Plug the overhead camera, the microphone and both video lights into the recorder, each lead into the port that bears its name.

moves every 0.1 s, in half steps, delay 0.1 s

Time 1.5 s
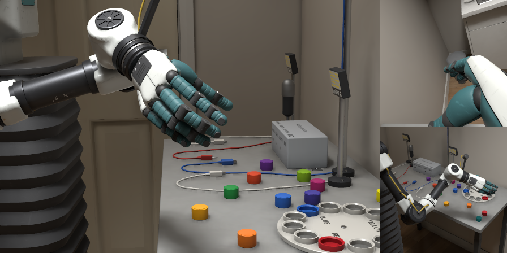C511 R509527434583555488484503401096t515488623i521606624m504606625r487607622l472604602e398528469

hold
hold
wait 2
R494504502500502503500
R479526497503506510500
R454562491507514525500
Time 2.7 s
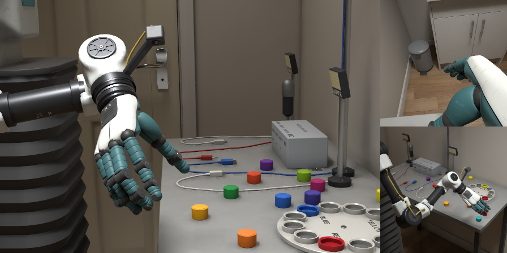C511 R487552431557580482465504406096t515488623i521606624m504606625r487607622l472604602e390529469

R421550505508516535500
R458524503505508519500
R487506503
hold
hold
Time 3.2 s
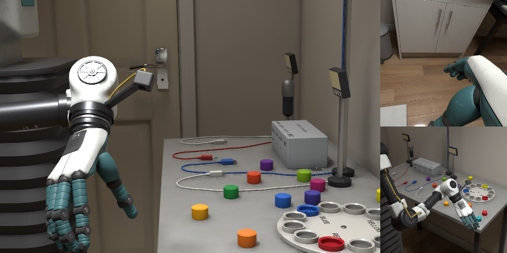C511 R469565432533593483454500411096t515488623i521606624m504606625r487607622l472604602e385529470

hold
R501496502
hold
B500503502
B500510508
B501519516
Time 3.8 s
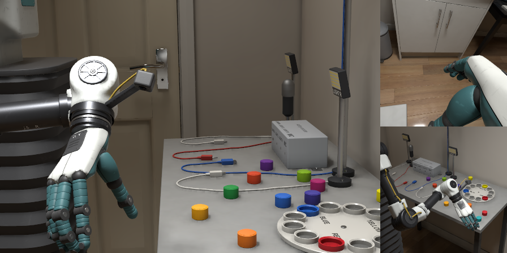C511 R469565432533593483454501411096t515488623i521606624m504606625r487607622l472604602e386529470

B501529524
B502539532
B501548539
B501555544
B501561549
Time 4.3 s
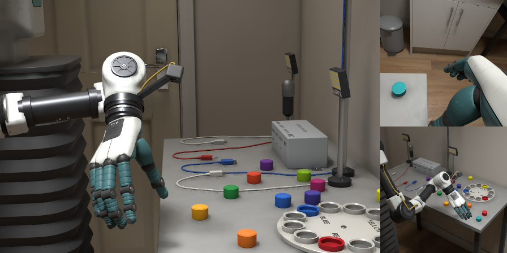C511 R483565457534593487463501407096t515488623i521606624m504606625r487607622l472604602e396530487

B501564553
B500568557
B500571558
B501571558
B501570557
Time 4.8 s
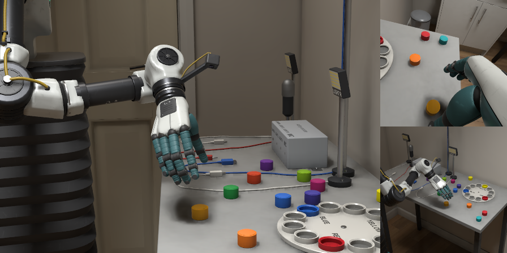C511 R503565510536593493481500402096t515488623i521606624m504606625r487607622l472604602e411529523

B501566554
B501561550
B500556546
B500550541
B501541533
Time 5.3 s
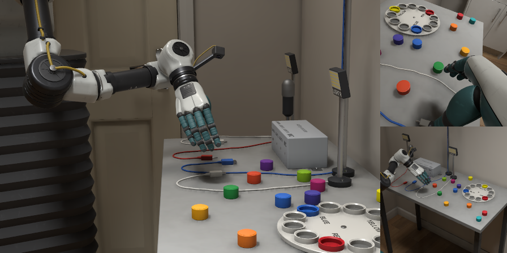C511 R512565567537593500500500400096t515488623i521606624m504606625r487607622l472604602e420529561

B501532527
B501523519
B501513511
hold
hold
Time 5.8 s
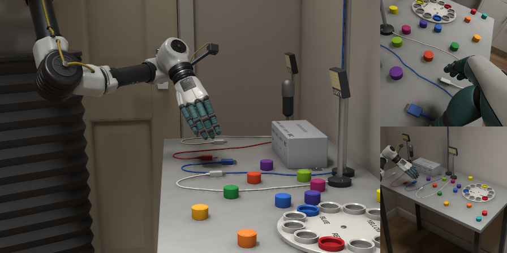C511 R512565593537593503509500400096t515488623i521606624m504606625r487607622l472604602e421529579

hold
hold
hold
hold
hold
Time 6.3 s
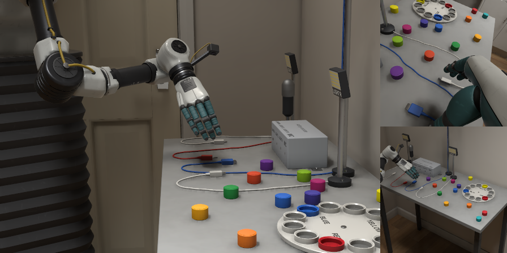C511 R512565592537593504509501400096t515488623i521606624m504606625r487607622l472604602e421529579

hold
hold
Rm500499500
Ri498500500m500488501r500494501l500499500
Ri496500500m500457488r500467498l502482507
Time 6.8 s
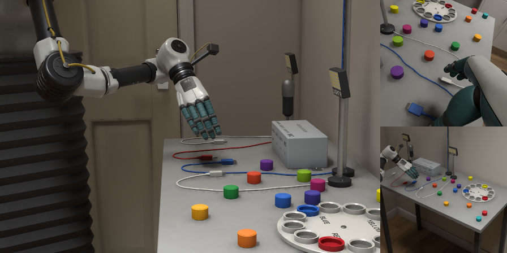C511 R512565592537593504509500400096t515488623i521606624m504606625r487607622l472604602e421529579

Ri495500500m501443464r502439474l505451500
Rm502459455r502447453l507439474
Ri498500500m502483468r504473453l505459452
Rm501496487r501494475l503487463
Rm500498493l500500483
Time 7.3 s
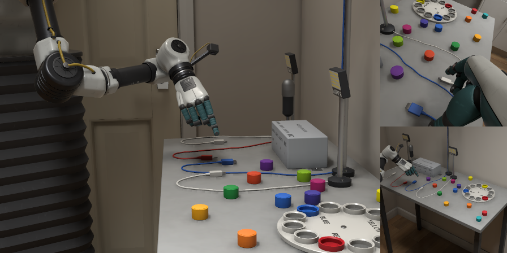C511 R512565592537593504509500400072t515488623i516604624m506545581r490541578l478538578e421529579

Rr500501495
R502508506500502500500t500510501i500490501m500500497r500501496l500501497
R506528513500504500500t500512502i500489502
R508544519499506498500t500514501i500486501
R508548522499506498500t500512500i500487500l501500500
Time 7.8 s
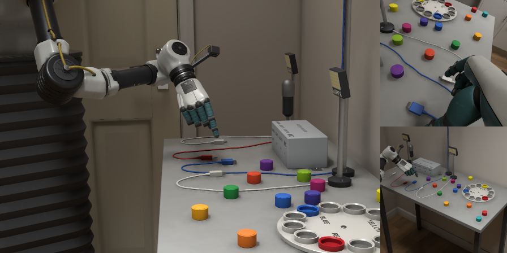C511 R513567593537593504508501400059t515496624i515596625m506543574r490540566l478539560e421531582

R507536518t500510500i500489500
R503518510500502500500t500510500i500489500
Rt500510500i500494500
Rt500509500i500495500
Rt500500499i500496500
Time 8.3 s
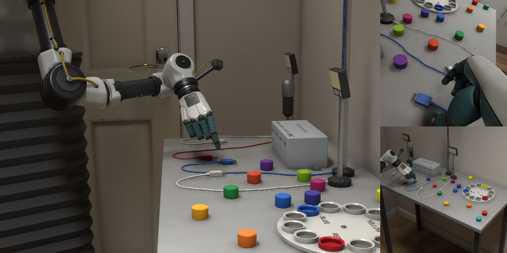C511 R514575596537593502505500400035t515512625i515580626m506544574r490540566l479539560e420537591

Rt500510498i501484497m500500498r500500498l500500498
Rt500502499i500496499m500500499r500500499l500500499
Rt501515498i501488498m500500498r500500498l500500499
R500494503t500497501i499507501m500500501r500500501l500500501
hold
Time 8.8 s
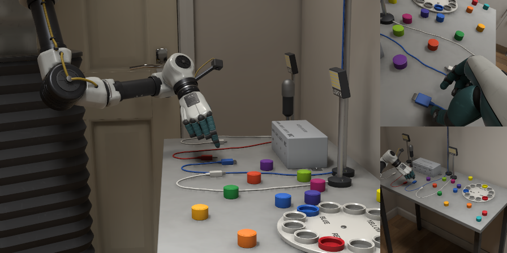C511 R514575596537593502505500400020t515521623i516569624m506543573r490540565l479539559e420537591

Rm500500502
hold
hold
R510512502499500498500t500503500i500497500
R521528503499500496500t500509499i500495500m500500499r500500499
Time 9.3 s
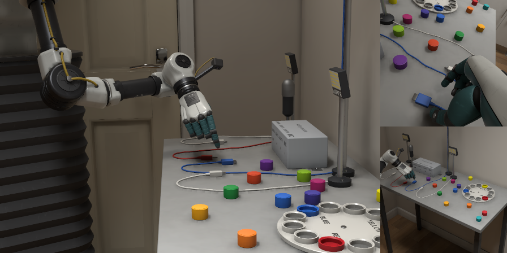C511 R514575596537593502505500400025t515519624i515574625m506543574r490540566l479539559e420537591

R527542504501500494500t500502500i500498500m500501500r500500501
R521546503501500494500t501509499i501492499m500500499r500500499l500500499
R513540503501500494500t500498500i500501500m500500501r500500501l501500500
R504530502
R500514503l500500501
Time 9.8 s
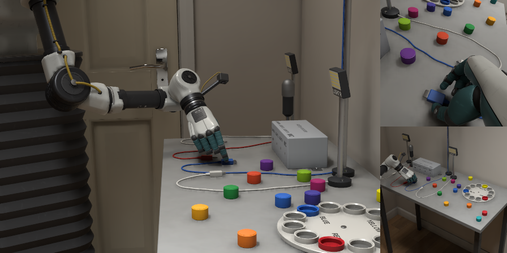C511 R519585596541591502505500400016t515525624i516570625m506543574r490540566l479539559e421539597

hold
Rr500500499
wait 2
R498498501
R500500500
hold
R498496501
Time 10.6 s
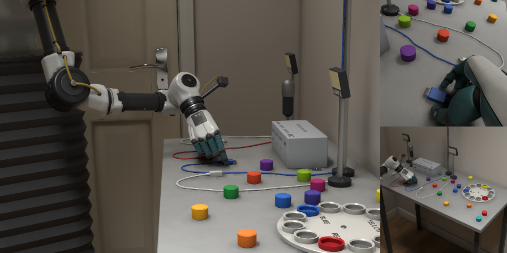C511 R519587596541591502505500400020t515522624i515572625m506543575r490540566l478539560e421539598

hold
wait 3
R500498503
Rt500501500i500499500
Rt500504500i500496500
hold
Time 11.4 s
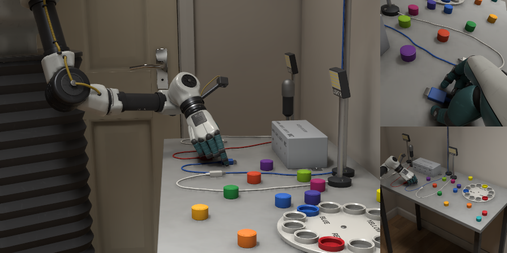C511 R519587596541591502505500400020t515522624i515572625m506543575r490540566l478539560e421539598

Rt500503500i500496500
Rt500503500i500496500
Rt499503500
Rt499503500i499496500
Rt500503500i500496500
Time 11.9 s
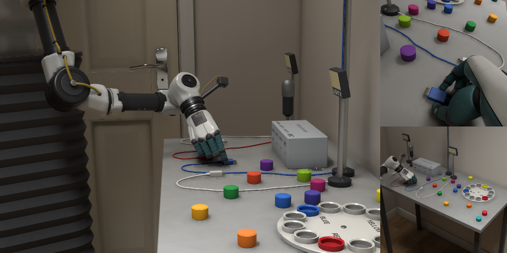C511 R519587596541591502505500400012t515528624i516566625m506543575r490540566l478539560e421539598

Rt500504500i500496500
Ri501495500
Ri500497499m500500499
Rt500508497i501492497m500500497r500500498l501500498
Rt501512496i502489496r500500497
R501482504t500507498i501494498m500500497r500500497l501500497
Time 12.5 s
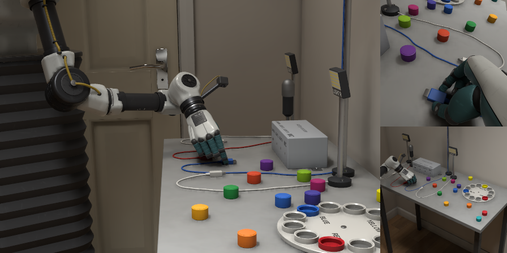C511 R519587596541591502505500400008t516530624i515562625m506544573r490540565l479539559e421539598

R504460507t500506499i500495499m500500497r500500497
R507432512t500505499m500500497r500500497l500500498
R508414516m500500497r500500497l500500498
R514408535m500500497r500500497l500500498
R523414559500502500500t501507498i501493498m500500497r500501498l500501498
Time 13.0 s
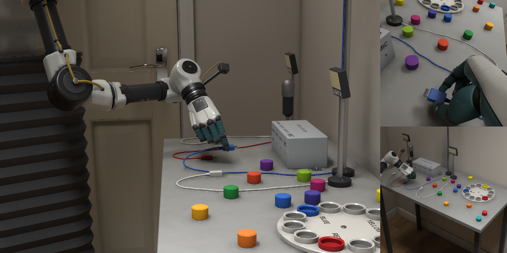C511 R521576598541591502505500400008t515530624i515562625m506544569r490540561l479539555e424538597

R533438584500504500500t501509498i502492497m500500497r500501498l501501498
R538470600498504501500t501505499i501494498m500500497l500501498
R542504608t500505499m500501498r499501499
R544526601i500495499l500501499
R541548572t500506498r500502499
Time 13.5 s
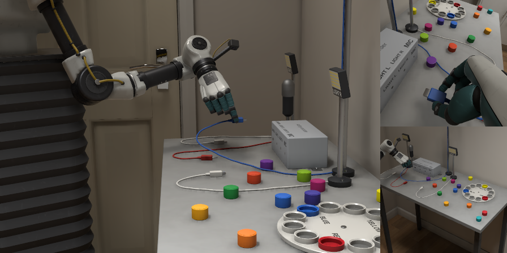C511 R529564618541591501503500400008t516530624i516562625m507544564r490541558l478541552e434539620

R535564539t501508498i501493498
R527560511t501509498i501491497r500501499l500500499
R524544501t501510497i502489496m500500499
R517520499t501512496i502488496
hold
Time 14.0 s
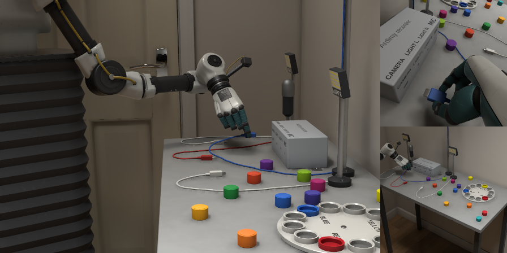C511 R539578628541591501503500400008t515530624i515561625m507545563r490543556l478541551e441536632

Rt501508498i501493498r500501499
R497496500t501505499i501495499
Rm500500501r500500501
R500498500500502500500l500500501
R509498498t501507499i501493498
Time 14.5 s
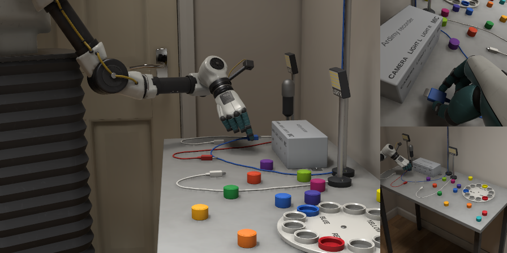C511 R540579628541591501503500400009t516530624i516562625m507545563r490543556l478541551e441535632

R516500497
R523502497500502500500
R526502497
R522498498
R516496500
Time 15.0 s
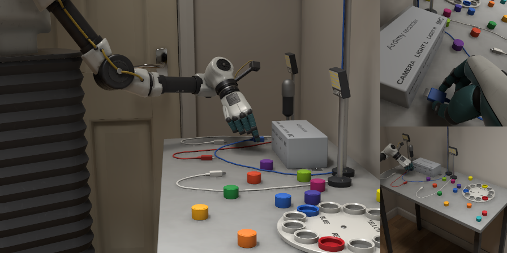C511 R544580627541591500501500400008t516530624i516562625m507545564r490543557l478541552e446532634

R511496501
R508496501
R506496501499502498500
R505496503
R505494503500504500500
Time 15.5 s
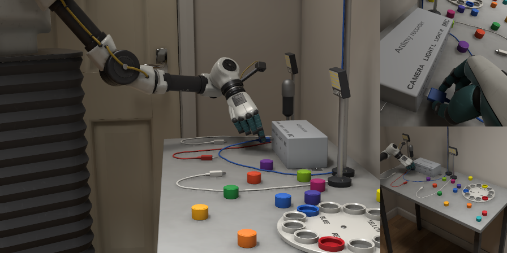C511 R548581627541591500501500400008t516530624i516562625m507545564r490543557l478541552e450530635

R505494503t501508498i501492498r500500499
Rt502510497i501490497l501500499
Rt502512497i501489497m500500499
Rt503513496i502487496
Rt503515495i503485495
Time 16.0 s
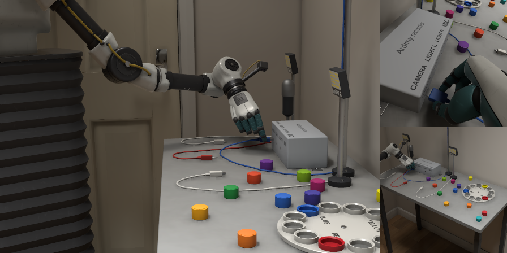C511 R549580627541591499498500400008t515531624i515562625m507545563r490543556l478541551e451528637

Rt503516495i503484495
R498496501
R496496501500498497500
R493496501500496497500i502484494
R490496500500496500500
